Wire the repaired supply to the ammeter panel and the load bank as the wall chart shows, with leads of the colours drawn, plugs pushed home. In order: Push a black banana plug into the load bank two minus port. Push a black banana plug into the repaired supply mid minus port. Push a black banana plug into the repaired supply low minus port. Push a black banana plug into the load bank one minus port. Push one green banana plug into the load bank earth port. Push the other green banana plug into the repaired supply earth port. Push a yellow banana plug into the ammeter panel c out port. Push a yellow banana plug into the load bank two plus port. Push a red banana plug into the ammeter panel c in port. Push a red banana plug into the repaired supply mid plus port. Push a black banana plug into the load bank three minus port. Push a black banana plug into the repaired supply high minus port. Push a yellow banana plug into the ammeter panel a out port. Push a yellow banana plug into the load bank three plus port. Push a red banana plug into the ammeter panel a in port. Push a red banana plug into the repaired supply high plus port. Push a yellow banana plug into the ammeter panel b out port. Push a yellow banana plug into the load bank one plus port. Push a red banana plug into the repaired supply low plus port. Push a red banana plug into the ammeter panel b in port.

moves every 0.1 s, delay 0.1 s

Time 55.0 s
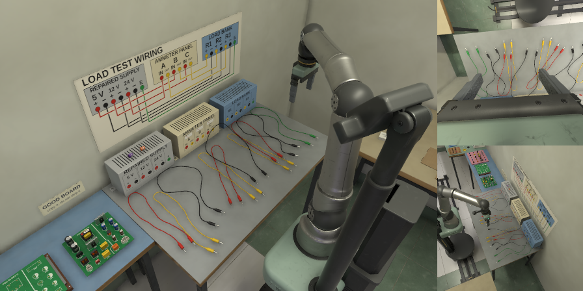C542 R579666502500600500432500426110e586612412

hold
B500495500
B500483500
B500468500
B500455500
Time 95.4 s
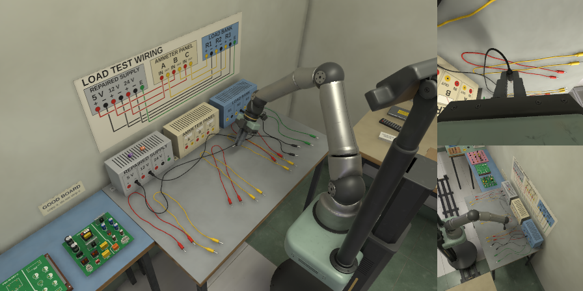C542 R523743524456586476548499412011e596637484

R511504563501543500500
R509506564501543500500
R507508564500543500500
R505511562500542500500
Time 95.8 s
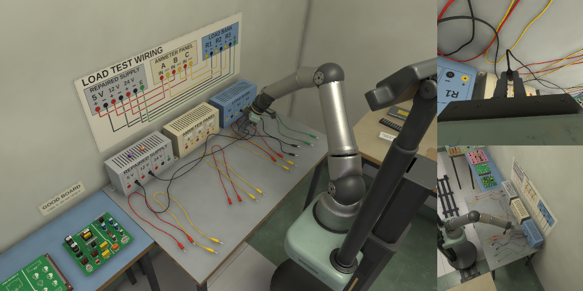C542 R527745552450586508483499401011e594639487

R501514560501540500500
R497515552501533499500
R492515541501524499500
R490514528501515499500
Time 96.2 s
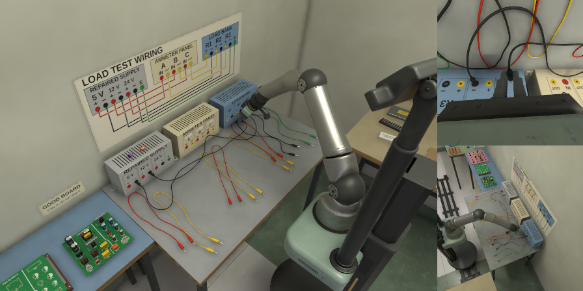C542 R527752575461587531437499422011e580648490

R491511515501507500500
R494507506
hold
hold
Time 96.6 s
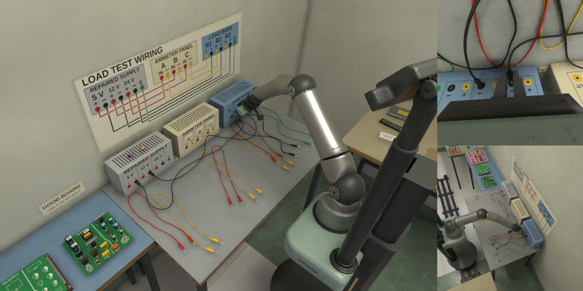C542 R525755580463586534432500427011e576652492

hold
hold
R498501501
R496501502
R495500504
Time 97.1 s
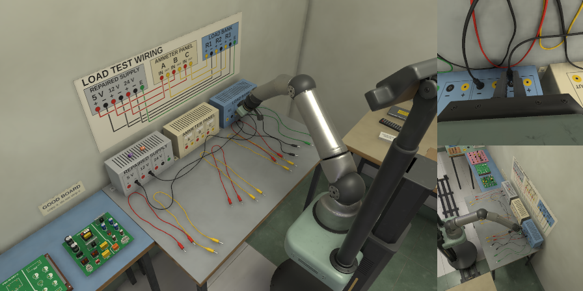C542 R524755580463586534432500426011e576653492

R495499505
hold
hold
hold
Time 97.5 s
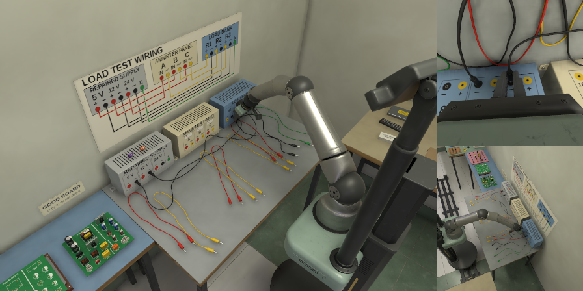C542 R522755581463586534433500426011e575654492

R496500503
R494500506
R492500507
R492500507
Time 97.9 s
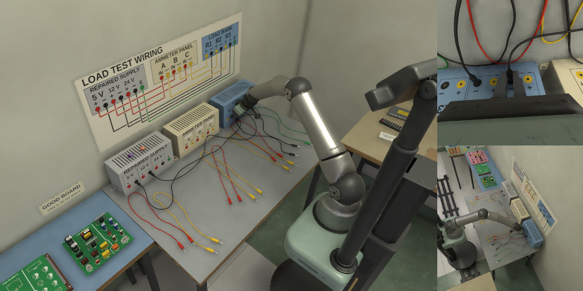C542 R521755583463587534433500426011e574655493

R492500507
R492500507
R496500504
R498500502
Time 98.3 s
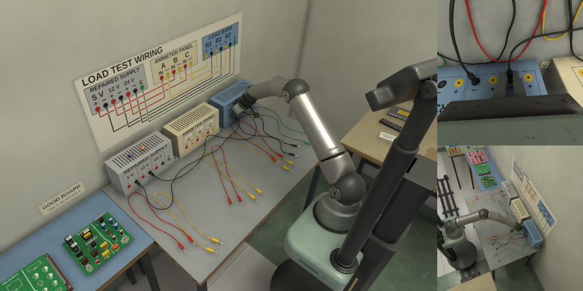C542 R520755584463587533433500426011e572657493

hold
hold
R500500500500500500500
hold
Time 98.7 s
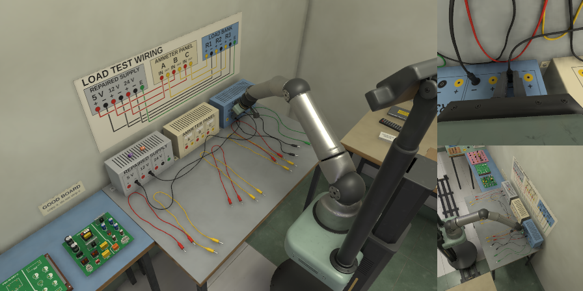C542 R520755584463587533433500426011e572657493

hold
hold
R500500500500500500516
hold
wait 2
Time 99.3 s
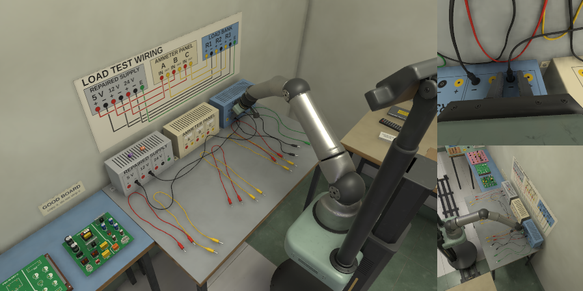C542 R520755584463587533433500426027e572657493

hold
R501498499
R503494498501500501500
R508488495501501501500
R514484493500502500500
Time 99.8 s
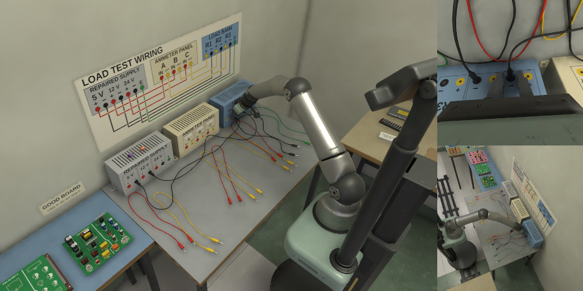C542 R521753583463586534432500426027e573656493

R523482491500508500500
R533482491500516500500
R539484491500525500500
R543489491499533499500
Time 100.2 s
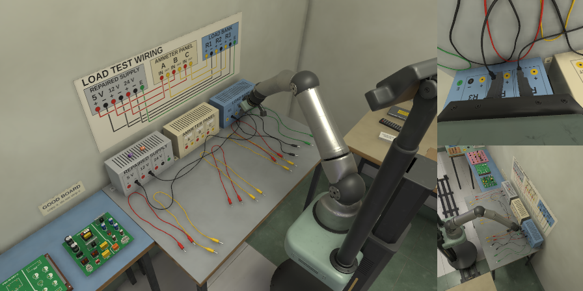C542 R533745579469586541420500440027e576646486

R546492491499539499500
R547494492500542499500
R548496492500542499500
R548497492500542499500
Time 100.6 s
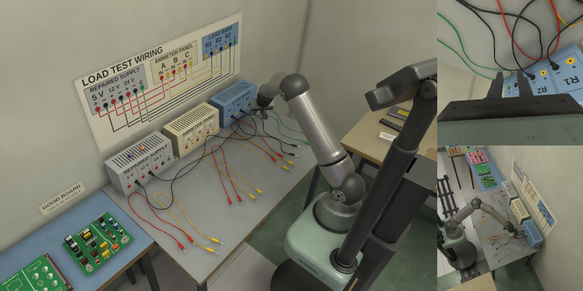C542 R556742575501587550400500502027e560642470

R548499491500542499500
R547500490500542499500e460535492
R547502490500542499500
R546504489500542499500
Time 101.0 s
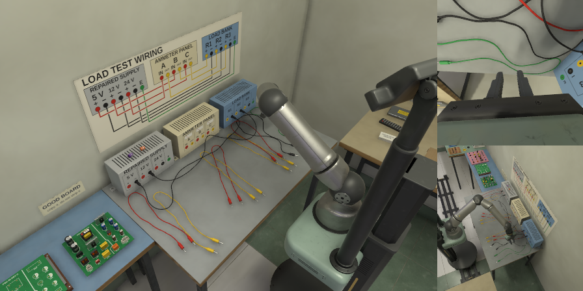C542 R575742572527587541417500555027e547651466

R547505489500542499500
R546506489500542499500
R544509488500542499500
R543510487500541500500
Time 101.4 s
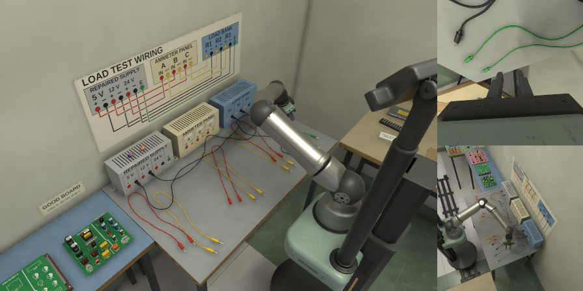C542 R595744567547587516467500594027e541667473

R541511487500541500500
R539512488500541500500e522528535
R532513489500538500500e524525532
R525512491500533500500e524520527
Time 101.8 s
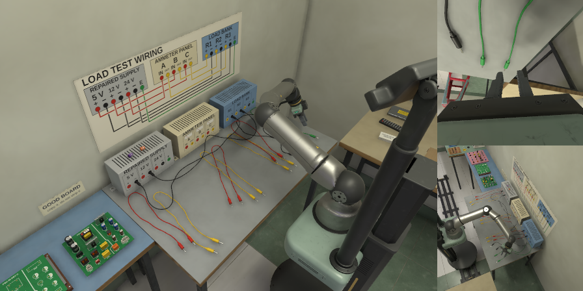C542 R613749562548587486529500596027e547679487

R516509494500524500500
R510506496500515500500
R505503498500507500500
hold
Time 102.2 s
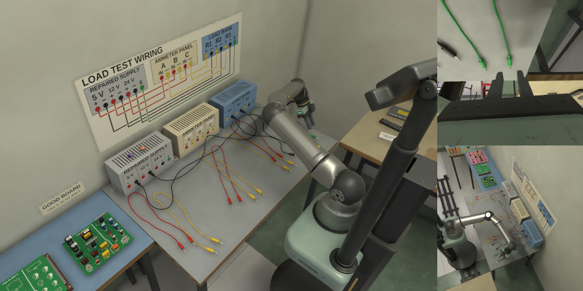C542 R620753559541587471559500581027e556686497

R500500500500500500500
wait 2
R501504499
R502511498500499500500
R504520496
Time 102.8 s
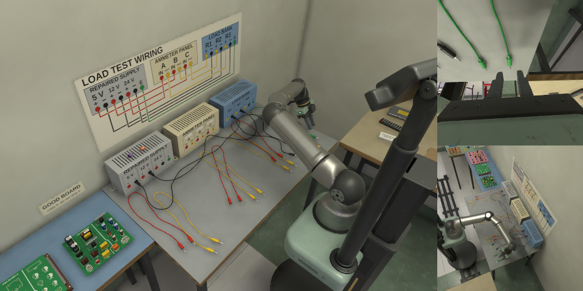C542 R620753559541587471559500581027e556686497

R507527495500499500500
R507524495500499500500
R504517497
R501509498
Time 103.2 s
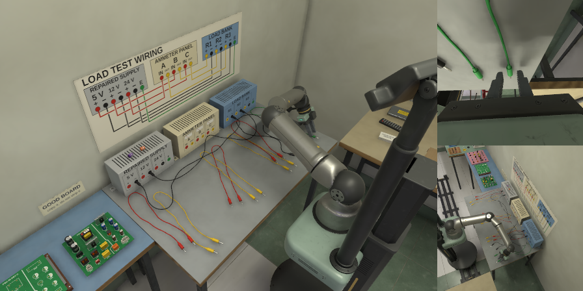C542 R622763557541586471558500582027e556690497

R501503499
R500500500
hold
R500500500500500500474
hold
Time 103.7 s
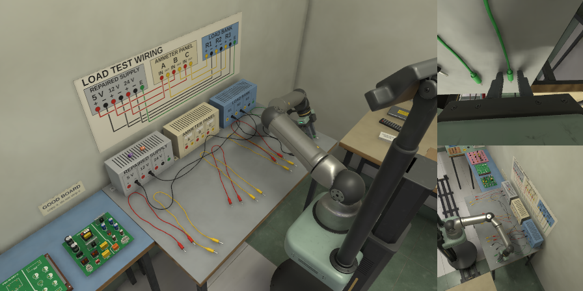C542 R623766557541587471558500582027e555691498

hold
hold
hold
R500496500
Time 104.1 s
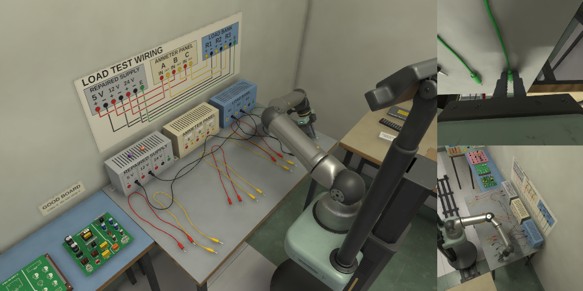C542 R623766557541587471558500582010e555691498

R500492501500499500500
R498485502499493501500
R496479505499486501500
R490472511498476501500e487482485
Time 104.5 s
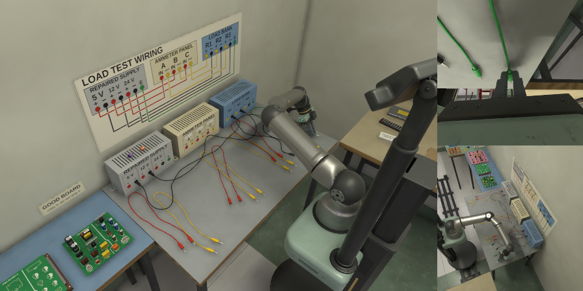C542 R622761557542587474551501586010e555689497

R484469517497466501500
R478471523497460500500
R473476527496457500500
R468483530496455500500
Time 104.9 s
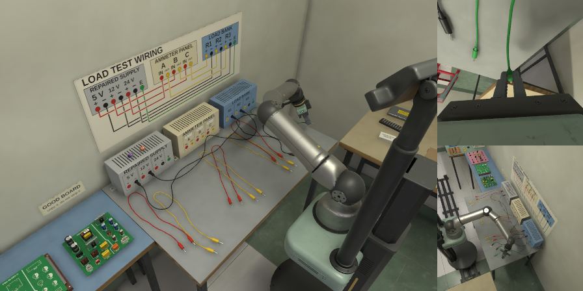C542 R612747567550587499491507599010e549675487

R466488532496455499500
R465492532496455498500e499482489
R464495533497455498500
R463498533498455498500
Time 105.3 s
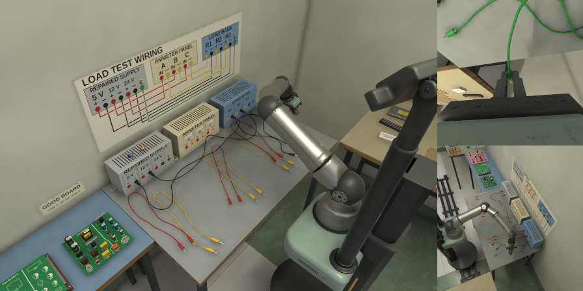C542 R599743580545586523436513576010e548668483

R463500533498456497500
R462504532498455496500
R462506531499455496500
R462508531500455497500
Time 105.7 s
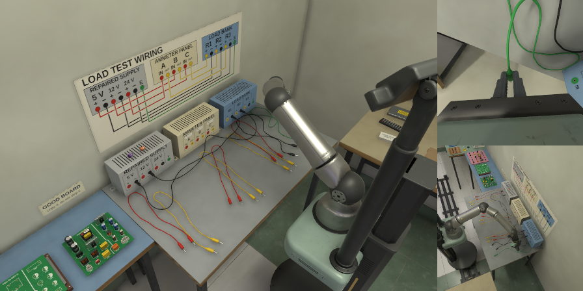C542 R580744595522585548403520509010e558659485

R462511530500455497500
R464513529501456497500
R465514527502458498500
R472513523502466499500
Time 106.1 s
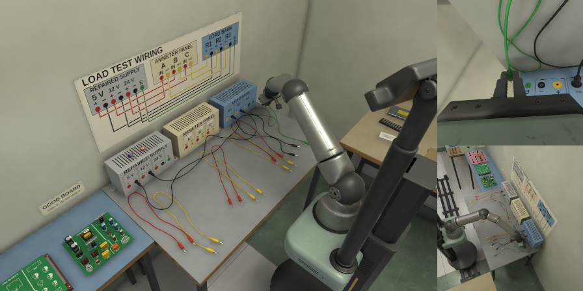C542 R563750608492584554419526447010e576659496

R479513518502475499500
R486511512501485500500
R492508506500494501500
R497505503
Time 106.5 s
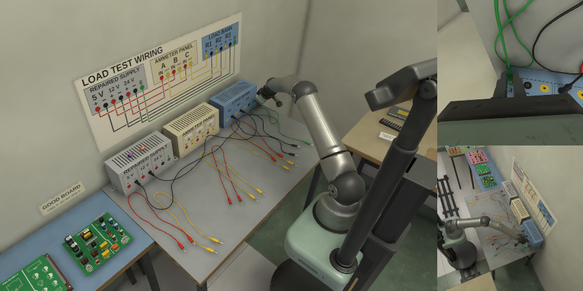C542 R556754613479583552435528429010e583666503

hold
R500501500500500500500
hold
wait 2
R499501501
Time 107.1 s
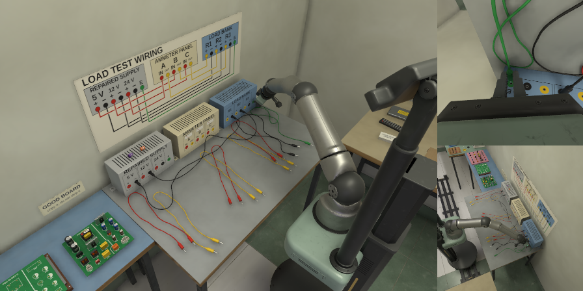C542 R555755614479583551435528429010e583667503

R498501502
R498501502
R498501501
R498500502
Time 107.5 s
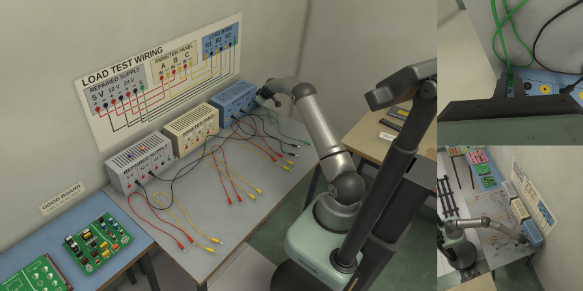C542 R554755614479583551435528429010e583668504

R498500502
R498500502
R498500502
R498500502
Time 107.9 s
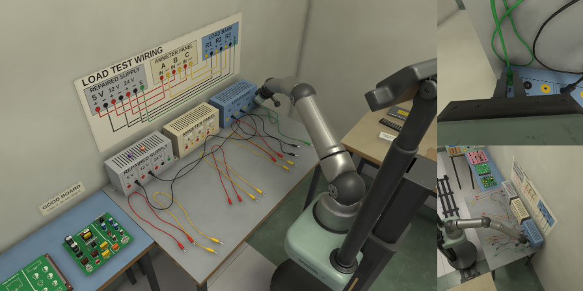C542 R554755615479583551435528429010e582669504

R498500502
R497500503
R497500503
hold
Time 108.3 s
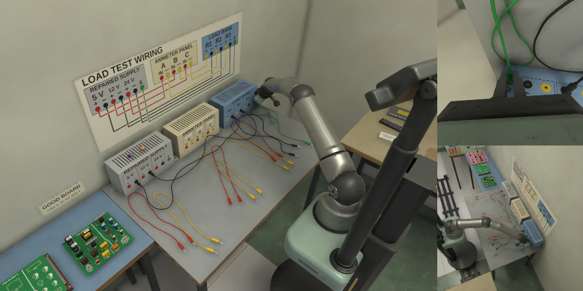C542 R553755616479583551435528429010e582670504

hold
hold
R497500503
R495500505
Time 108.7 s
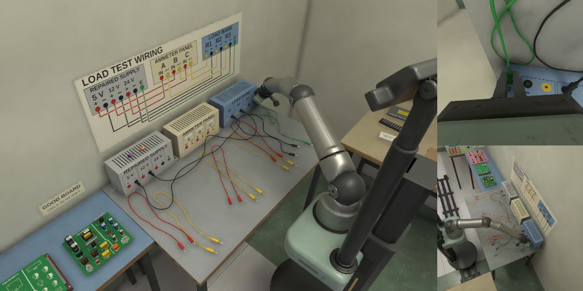C542 R552755616479583551435528429010e581671505

R494500506
R493500506
R492501507
R492501507
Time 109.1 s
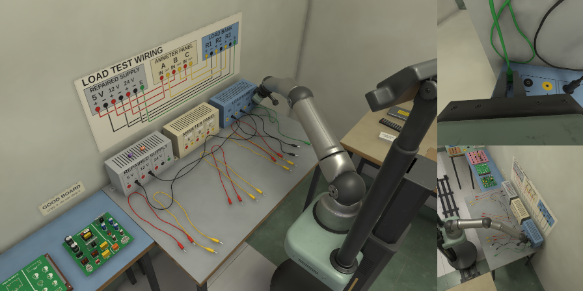C542 R551755618480584551435527429010e580674505

R496500504
R497500503
hold
R497500502
hold
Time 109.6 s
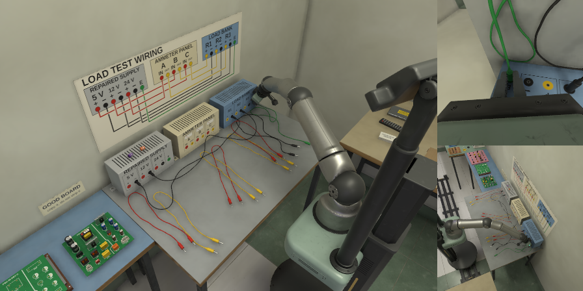C542 R551755618480584551435528429010e581674505

hold
R500500500500500500500
hold
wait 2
R500500500500500500516
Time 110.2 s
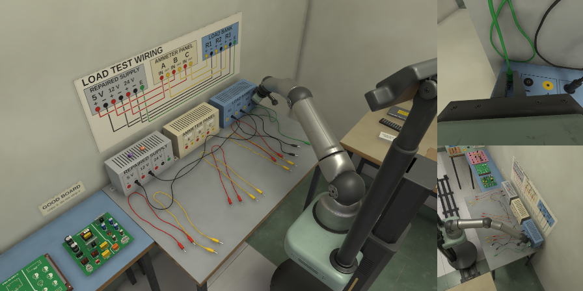C542 R551755618480584551435528429010e581673505

hold
hold
hold
R500499500
R501497498
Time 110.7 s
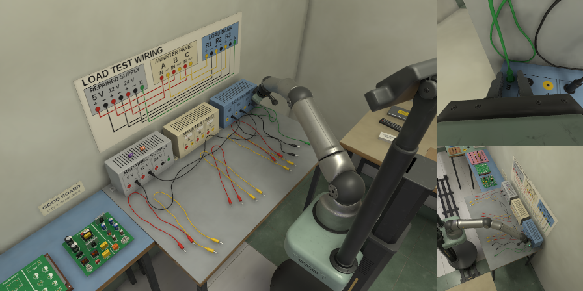C542 R551755618480584551435528429026e581673505

R502493494
R505488489500501501500
R509484485500505501500
R515482479500512501500
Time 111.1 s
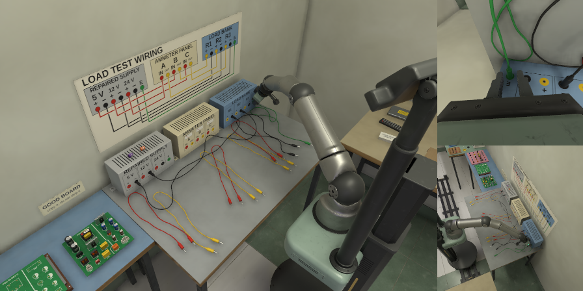C542 R553751614480583551434527430026e581668503

R519483474499520501500
R525486471498529502500
R527490470497537503500
R529492469498541503500
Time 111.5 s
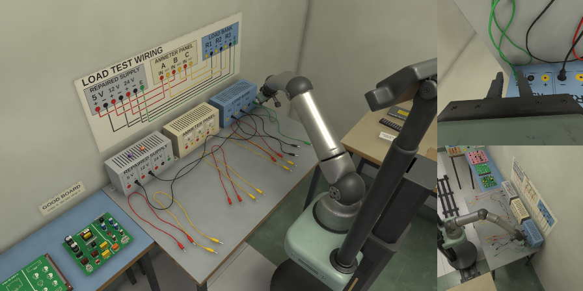C542 R562744603496584554413524458026e574655493

R529494469499541503500
R529496468499542503500
R529498468500542503500
R529500467501542503500
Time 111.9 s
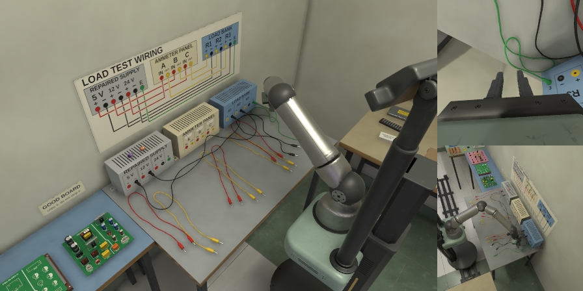C542 R575742589524586546403517517026e557654480

R529502467501542502500e472523490
R528503467501542502500e476525494
R527505466502542502500
R528506466503542502500
